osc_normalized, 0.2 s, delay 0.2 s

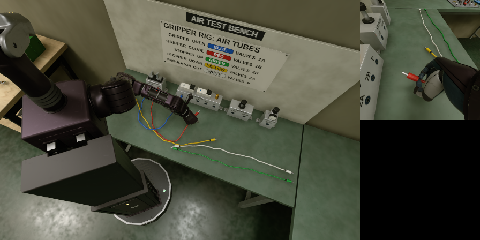R 149 -482 68, 43 -36 -83, -89 -30 -33, 0, tips 14 30 91, 15 47 91, 5 37 54, -8 35 48, -18 35 44. Base. Camera -329 -223 1046, 44 -16 -89, -33 -94 1

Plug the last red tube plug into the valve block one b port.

[-0.001, 0.001, 0.000, 0.004, -0.001, 0.000, 0.99, 0.000, 0.000, 0.000, 0.000, 0.000, 0.000, 0.000, 0.000, 0.000, 0.000, 0.000, 0.000, 0.000, 0.000, 0.000, -0.002, -0.002, 0.000]
